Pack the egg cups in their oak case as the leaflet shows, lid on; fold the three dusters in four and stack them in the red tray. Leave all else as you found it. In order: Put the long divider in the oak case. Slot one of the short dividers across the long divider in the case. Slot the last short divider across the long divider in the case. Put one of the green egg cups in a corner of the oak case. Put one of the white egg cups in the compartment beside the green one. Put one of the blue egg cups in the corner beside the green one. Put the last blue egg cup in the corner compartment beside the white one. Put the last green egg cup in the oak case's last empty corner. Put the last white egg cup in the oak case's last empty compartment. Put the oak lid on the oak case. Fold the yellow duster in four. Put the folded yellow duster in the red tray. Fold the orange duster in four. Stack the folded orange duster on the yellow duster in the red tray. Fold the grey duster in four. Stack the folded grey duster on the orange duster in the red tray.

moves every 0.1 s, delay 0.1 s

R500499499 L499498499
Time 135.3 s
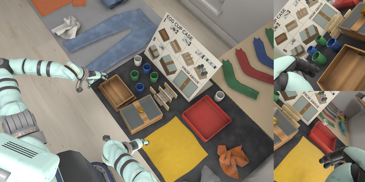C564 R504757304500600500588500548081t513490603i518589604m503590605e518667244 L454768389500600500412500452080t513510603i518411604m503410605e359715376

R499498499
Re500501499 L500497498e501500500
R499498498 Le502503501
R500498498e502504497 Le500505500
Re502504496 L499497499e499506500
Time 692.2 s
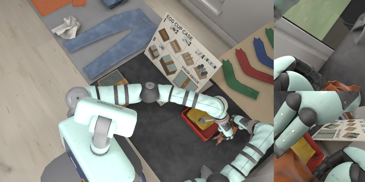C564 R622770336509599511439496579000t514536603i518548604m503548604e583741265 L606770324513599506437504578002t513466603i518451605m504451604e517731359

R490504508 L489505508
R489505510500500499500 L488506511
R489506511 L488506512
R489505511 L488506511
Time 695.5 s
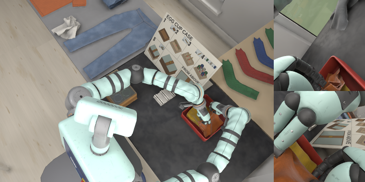C564 R605785358509599511439497579000t514536602i518548604m503549604e577751277 L588785346513599505437504578002t513466603i518451605m504451604e502744389

R495502506 L494502507
R494503507 L494503508
R493503508 L494503508501500500500
R492503508 L493503508
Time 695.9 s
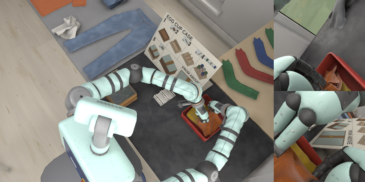C564 R603787361509599511439497579000t514536602i518548604m503549604e576751279 L587787349513599505437504578002t513466603i518451605m504451604e500745390

R493503507 L493504508
R493504507 L493504507
R493504507 L494504508
R493504507 L494504508
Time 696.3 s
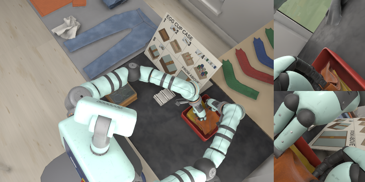C564 R601789365509599511439497579000t514536602i518548604m503549604e574752281 L584789352513599506437503578002t513466603i518451605m504451604e497747393

R493504507 L493504507
R493504507 L493504507
R493504506 L493505507
R493504506 L493505506
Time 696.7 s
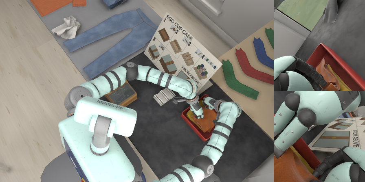C564 R598792368509599511439497579000t514536602i518548604m503549604e573752284 L582792356513599506437503578002t513466603i518451605m504451604e494748395

R494503505 L495504505
R496501503 L496502503
hold
R498499499
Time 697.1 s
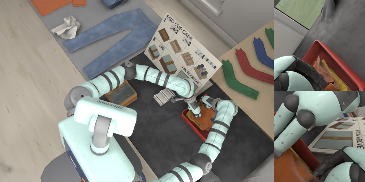C564 R596794371509599511439497579000t514536602i518548604m503549604e571753286 L580794358513599506437503578002t513466603i518451605m504451604e492750397

hold
hold
R498499499500501501500 L499499500i499509497
Rt500507498i499494498m500499500 L498500501499500499500t501492497i499506498m500502499
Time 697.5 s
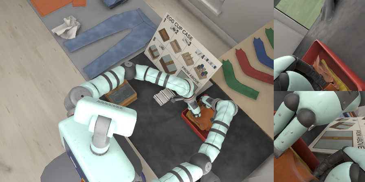C564 R596794371509599511439497579000t514536602i518548604m503549604e571753286 L580794358513599506437503578002t513466603i518451605m504451604e492750397

R498499500t499497501i499500500m500502501 Lt500501500i500501499m499499500
Rt499491502i500504501m500504501 Lt500508502i500497501m499496501
Rt499488502i501507501m500506501 L498498500t500511502i501494501m500494501
R498497499t499492501i501504501m500503501 L498497501t500509501i500495501m500496501
